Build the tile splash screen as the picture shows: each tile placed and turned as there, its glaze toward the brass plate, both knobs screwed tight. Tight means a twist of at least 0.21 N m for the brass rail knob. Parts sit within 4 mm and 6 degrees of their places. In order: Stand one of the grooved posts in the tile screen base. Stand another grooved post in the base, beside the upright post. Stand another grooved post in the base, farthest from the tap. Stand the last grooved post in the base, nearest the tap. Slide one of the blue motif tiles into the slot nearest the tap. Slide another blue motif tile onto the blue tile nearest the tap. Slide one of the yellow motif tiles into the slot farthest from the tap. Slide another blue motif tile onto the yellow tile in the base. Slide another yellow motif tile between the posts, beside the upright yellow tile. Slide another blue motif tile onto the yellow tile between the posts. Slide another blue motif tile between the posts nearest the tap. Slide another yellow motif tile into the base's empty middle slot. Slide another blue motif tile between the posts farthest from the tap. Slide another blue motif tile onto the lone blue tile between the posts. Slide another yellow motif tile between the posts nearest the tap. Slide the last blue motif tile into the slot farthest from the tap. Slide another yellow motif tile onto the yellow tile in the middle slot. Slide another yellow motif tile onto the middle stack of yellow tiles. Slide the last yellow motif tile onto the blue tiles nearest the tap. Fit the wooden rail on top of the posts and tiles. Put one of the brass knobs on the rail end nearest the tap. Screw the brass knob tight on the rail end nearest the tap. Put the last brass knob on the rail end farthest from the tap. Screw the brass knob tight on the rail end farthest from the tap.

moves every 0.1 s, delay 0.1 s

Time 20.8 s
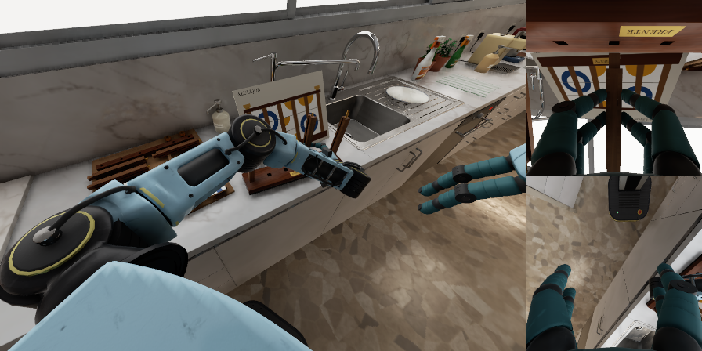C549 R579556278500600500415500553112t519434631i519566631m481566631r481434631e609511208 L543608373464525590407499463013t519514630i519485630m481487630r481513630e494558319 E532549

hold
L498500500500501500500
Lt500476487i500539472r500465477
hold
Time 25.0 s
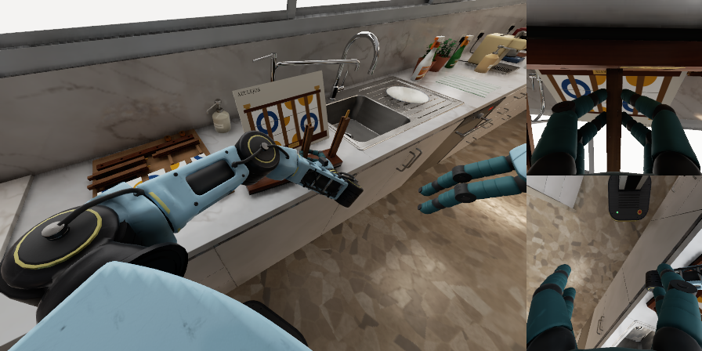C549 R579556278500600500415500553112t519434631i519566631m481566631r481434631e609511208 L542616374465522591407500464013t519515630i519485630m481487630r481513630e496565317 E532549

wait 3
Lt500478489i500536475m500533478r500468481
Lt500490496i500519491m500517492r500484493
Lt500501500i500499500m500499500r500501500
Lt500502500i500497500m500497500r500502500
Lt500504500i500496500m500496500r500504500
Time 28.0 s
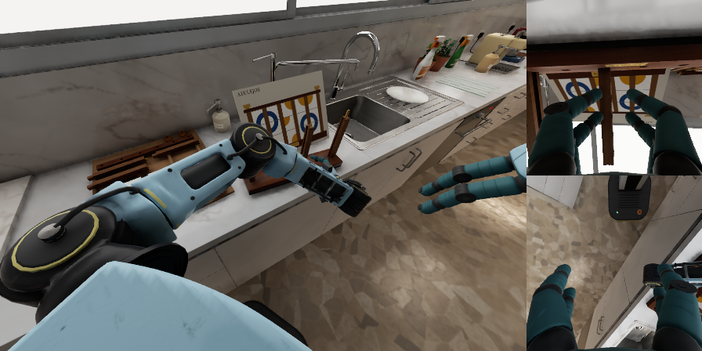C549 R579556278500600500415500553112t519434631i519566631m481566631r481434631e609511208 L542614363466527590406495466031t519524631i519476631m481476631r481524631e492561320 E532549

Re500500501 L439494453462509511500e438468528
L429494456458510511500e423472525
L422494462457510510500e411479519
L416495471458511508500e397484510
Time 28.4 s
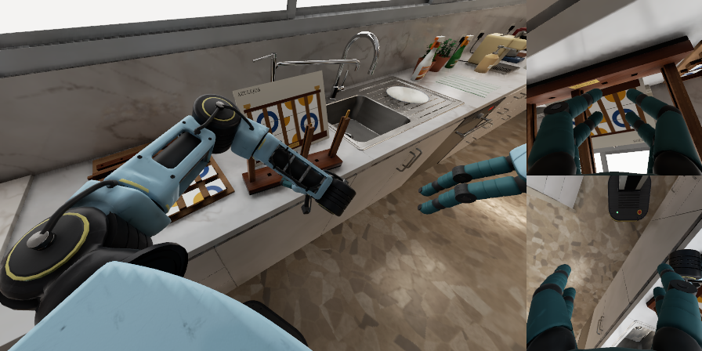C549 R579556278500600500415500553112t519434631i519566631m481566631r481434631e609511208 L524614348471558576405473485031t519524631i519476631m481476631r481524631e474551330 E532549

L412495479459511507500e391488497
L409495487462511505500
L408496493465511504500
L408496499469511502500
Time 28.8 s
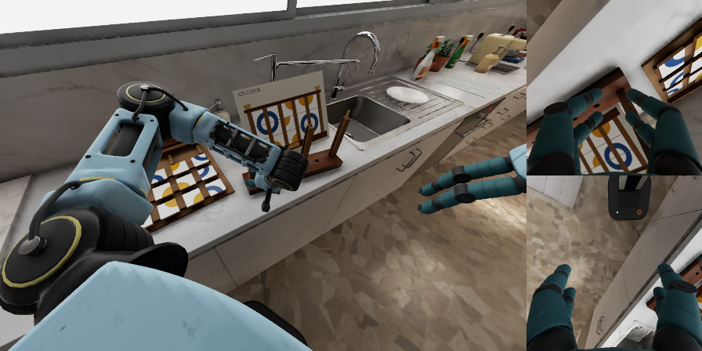C549 R579556278500600500415500553112t519434631i519566631m481566631r481434631e609511208 L498613340474584548407464511031t519524631i519476631m481476631r481524631e441546331 E532549

L409496504472511501500
L409496508475511500500
L409497510477512500500
L409497512480512500500
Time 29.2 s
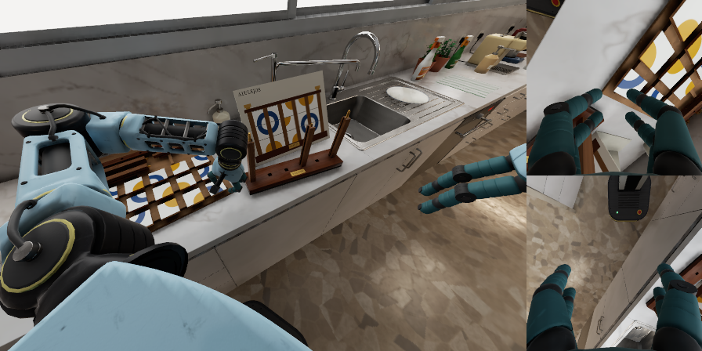C549 R579556278500600500415500553112t519434631i519566631m481566631r481434631e610511208 L470612340477595522411470534031t519524631i519476631m481476631r481524631e408550314 E532549

L409497514482512500500e463520441
L408497515484512500500
L408498516486512500500
L408498515487512500500
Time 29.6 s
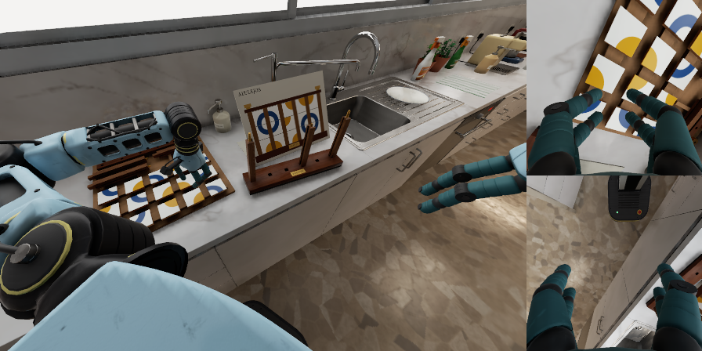C549 R579555278500600500415500553112t519434631i519566631m481566631r481434631e610511209 L442611345480598505416481551031t519524631i519476631m481476631r481524631e393556294 E532549

L409498515489512500500e492507476
L409497515491512499500e495506483
L409498515492513499500
L409499513494513499500
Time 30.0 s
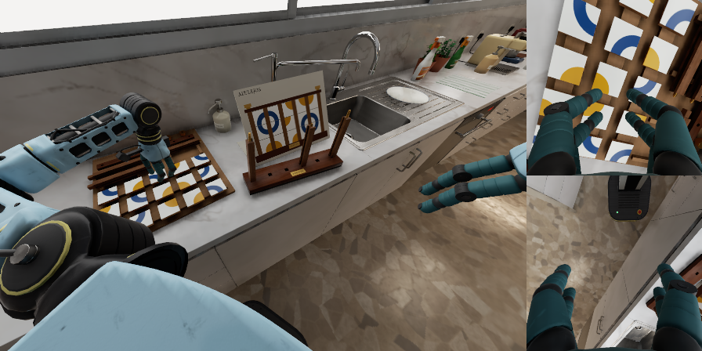C549 R579555278500600500415500553112t519434631i519566631m481566631r481434631e610511209 L413610351482598494423490563031t519524631i519476631m481476631r481524631e390559285 E532549

L409500512495513500500
L412501510497513500500
L416502508497513500500e503497509
L426504505498513500500
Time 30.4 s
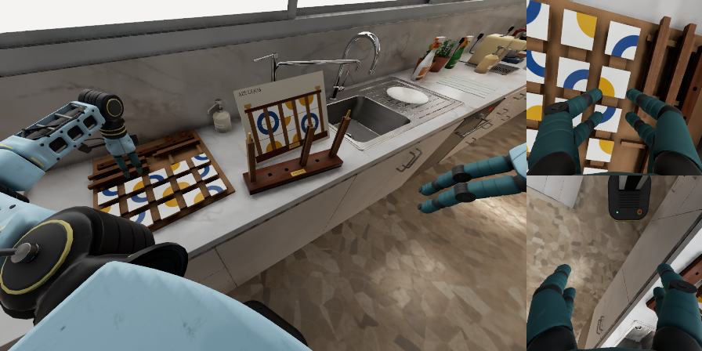C549 R579556278500600500415500553112t519434631i519566631m481566631r481434631e610511209 L385611355483598489433496574031t519524631i519476631m481476631r481524631e389558285 E532549

L437506503498511501500
L453509501499510502500
L467511499498507502500
L480508498499505502500
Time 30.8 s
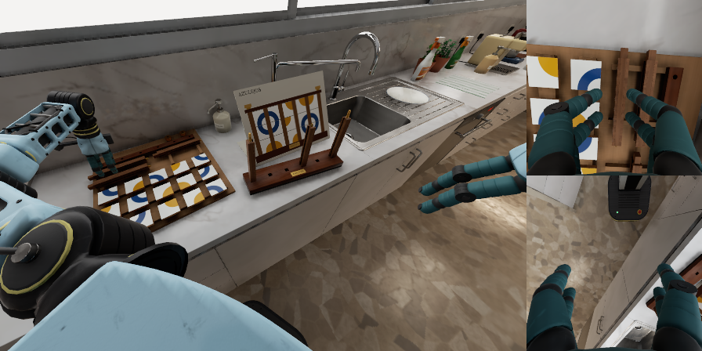C549 R579556278500600500415500553112t519434631i519566631m481566631r481434631e610511208 L365613357483598489443500582031t519524631i519476631m481476631r481524631e391557289 E532549

hold
hold
hold
hold
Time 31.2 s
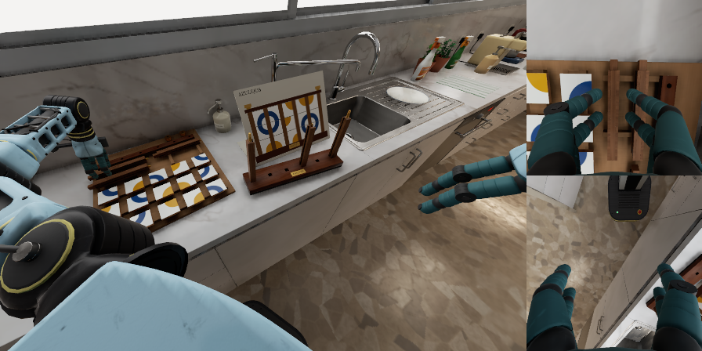C549 R579556278500600500415500553112t519434631i519566631m481566631r481434631e610511208 L359615357481598488446500584031t519524631i519476631m481476631r481524631e391557290 E532549

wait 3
L502499498
hold
L502499498
hold
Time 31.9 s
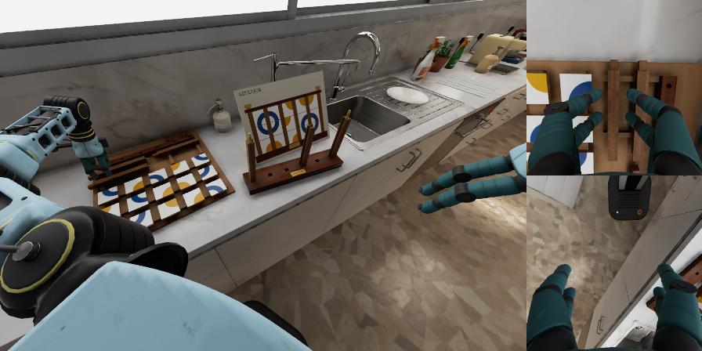C549 R579556278500600500415500553112t519434631i519566631m481566631r481434631e610511208 L360615357481598489446499584031t519524631i519476631m481476631r481524631e391557290 E532549

hold
L501507498
L501515497499500500500
L501522497
L501525498
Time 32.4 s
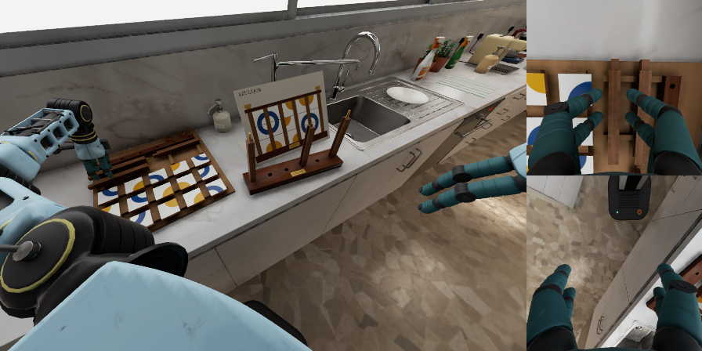C549 R579556278500600500415500553112t519434631i519566631m481566631r481434631e610511209 L360618357481597488446500584031t519524631i519476631m481476631r481524631e391557290 E532549

L501522498
L501518498
L500511498
hold
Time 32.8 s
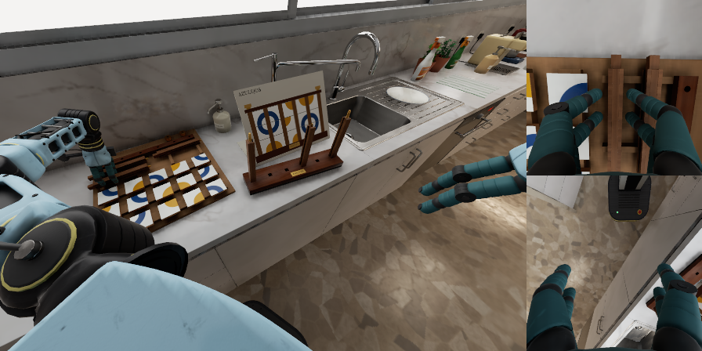C549 R579556278500600500415500553112t519434631i519566631m481566631r481434631e610511208 L360625357481597487446501584031t519524631i519476631m481476631r481524631e392557291 E532549

hold
hold
L501499499
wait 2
Lt500494500i500505500m500505500r500495500
Lt500488500i500511500m500511500r500489500
Lt500488500m500511500r500489500
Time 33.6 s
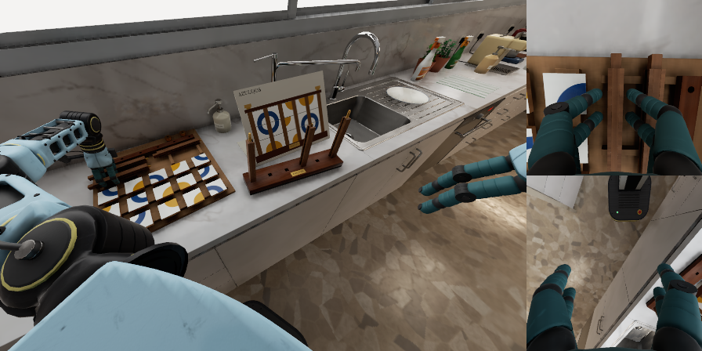C549 R579556278500600500415500553112t519434631i519566631m481566631r481434631e610511208 L360626357481597488446500584029t519523631i519477631m481476631r481523631e392557291 E532549

Lt500495500i500509500m500510500r500490500
Lt500501499i500498500m500499500r500496500
Lt500488495i500516494m500515494r500486494
Lt500477489i500531483m500530483r500471483
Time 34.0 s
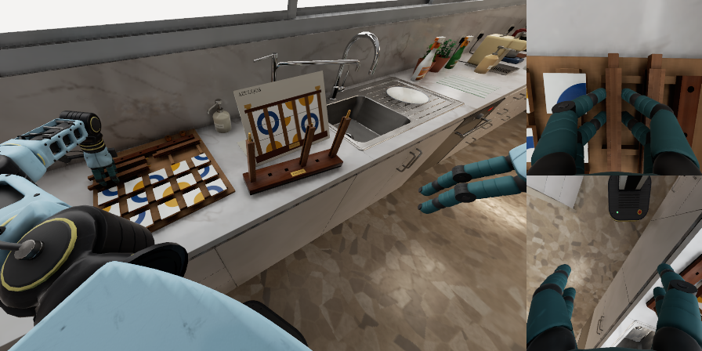C549 R579556278500600500415500553112t519434631i519566631m481566631r481434631e610511209 L360626357481597488446500584017t519516632i519482632m481484632r481515632e392557291 E532549

Lt500470483i500542472m500540472r500462473
hold
Lt500473484m500538473r500464475
Li500541472m500538474r500465476
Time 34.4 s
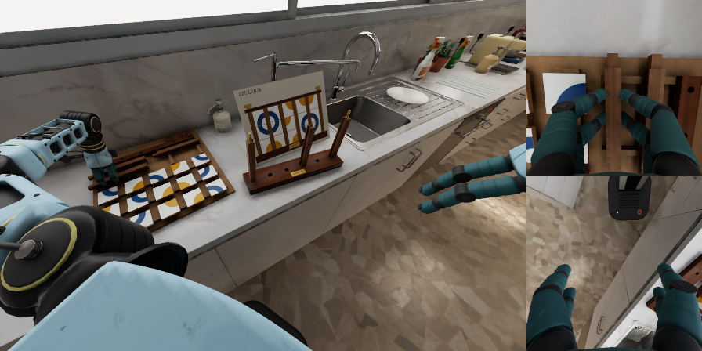C549 R579556278500600500415500553112t519434631i519566631m481566631r481434631e610511208 L360626357481597487446500584013t519513630i519483631m481486630r481512630e392557291 E532549

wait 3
L500498498
L500493498
L500487498
L501480499
L501476499
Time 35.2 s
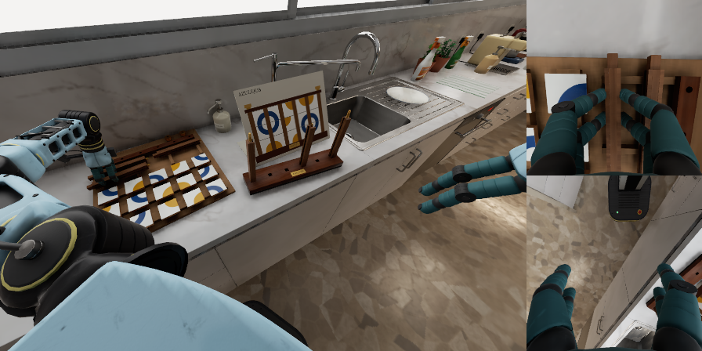C549 R579556278500600500415500553112t519434631i519566631m481566631r481434631e610511208 L360625356481597487446500584013t519513630i519483631m481486630r481512630e392557291 E532549

L501480499
L500488498
hold
hold
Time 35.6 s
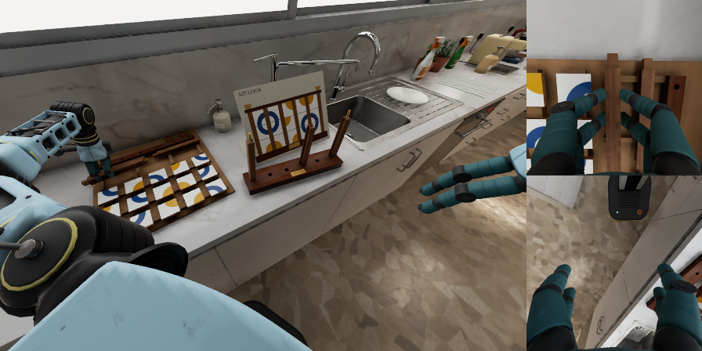C549 R579556278500600500415500553112t519434631i519566631m481566631r481434631e610511208 L360619357481597488446500584013t519513630i519483631m481486630r481512630e391557290 E532549

Lt500474485i500541471m500538473
hold
L507497500501499499500
L517493502504497499500e498506493
L531487505506494498500
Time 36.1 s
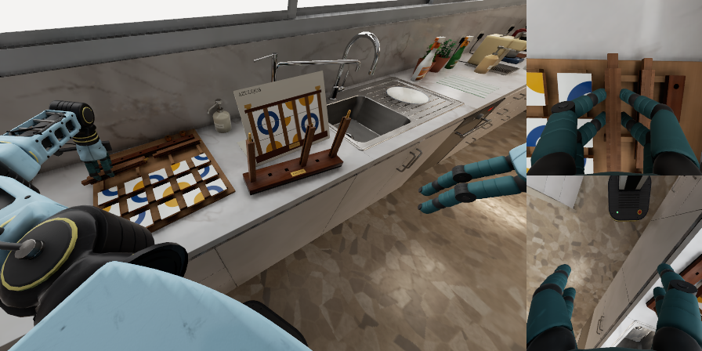C549 R579556278500600500415500553112t519434631i519566631m481566631r481434631e610511208 L361619357481598488446500584013t519513630i519484631m481486630r481512630e391557290 E532549

L544481509508491497500
L556474512509489496500
L566468516510487496500
L572463518510486495500
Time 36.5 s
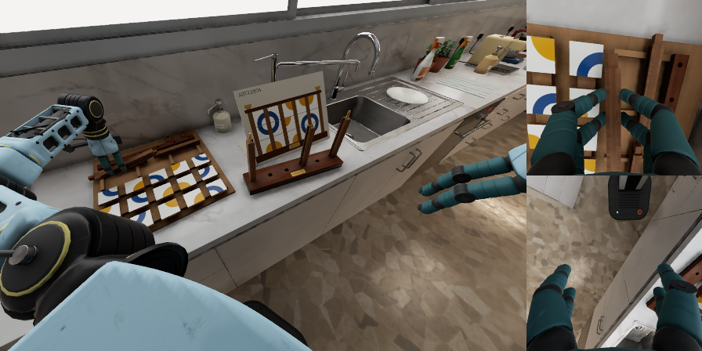C549 R579556278500600500415500553112t519434631i519566631m481566631r481434631e610511209 L375613360485599495438495578013t519513630i519484631m481486630r481512630e390559287 E532549

L576461519511485495500
L578460519511485495500
L579460519512485496500
L580461518512486496500
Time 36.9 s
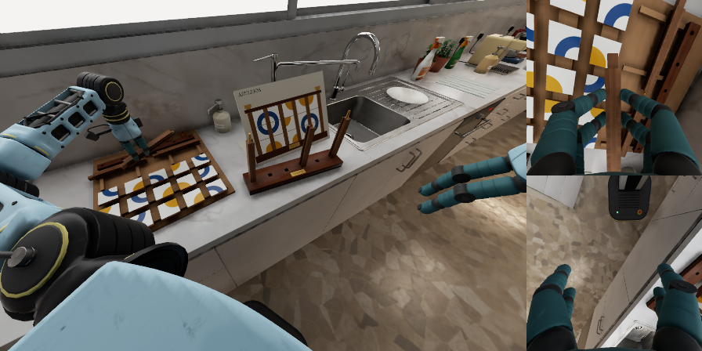C549 R579556278500600500415500553112t519434631i519566631m481566631r481434631e610511209 L398601367489599505426488566013t519513630i519484631m481486630r481512630e391558288 E532549

L581462517512486496500
L582463516513486496500
L583464515514486497500
L585466514515486497500
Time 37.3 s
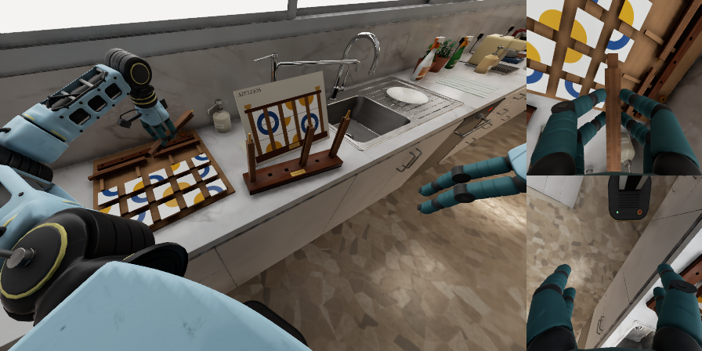C549 R579556278500600500415500553112t519434631i519566631m481566631r481434631e610511208 L423590373490598517416483552013t519513630i519484631m481486630r481512630e394555296 E532549

L586468513516487497500
L587471511517487497500
L588474509518487497500
L589478506519487497500e542478539
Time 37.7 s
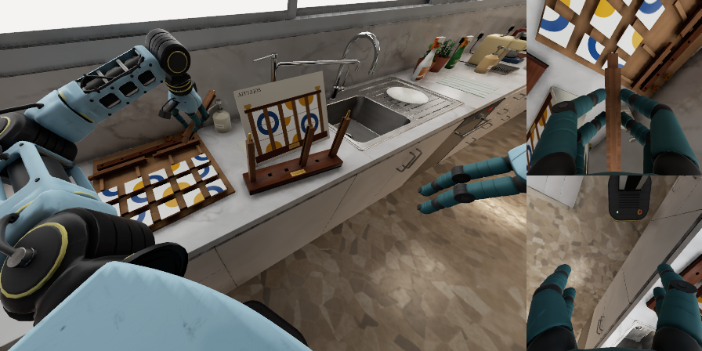C549 R579556278500600500415500553112t519434631i519566631m481566631r481434631e610511208 L449580378488594531409477535013t519513630i519484631m481486630r481512630e401549307 E532549

L590483503521486497500e548476538
L591489500523486497500
L591495497525486497500
L590504492527486497500
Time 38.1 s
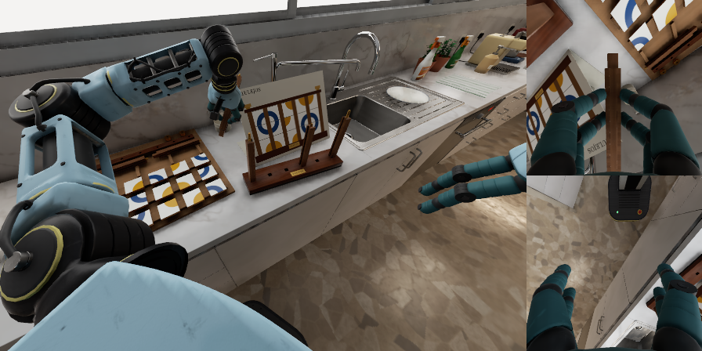C549 R579556278500600500415500553112t519434631i519566631m481566631r481434631e609511208 L474575379484587547405473518013t519513630i519484631m481486630r481512630e415542319 E532549

L589514487530487496500
L586526482532487495500e581500524
L580539478534487495500t500474486i500541470
L571549475534488494500
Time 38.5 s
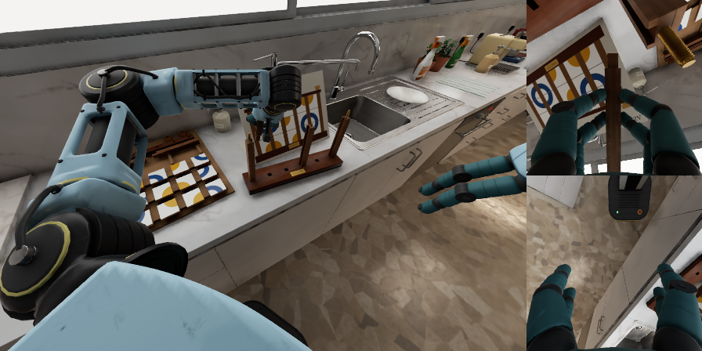C549 R579555278500600500415500553112t519434631i519566631m481566631r481434631e609511208 L504578377476567571404475491013t519513630i519484631m481486630r481512630e438539329 E532549

L560557473534489494500
L547559473531490494500
L533558476527492494500
L520550483522494495500
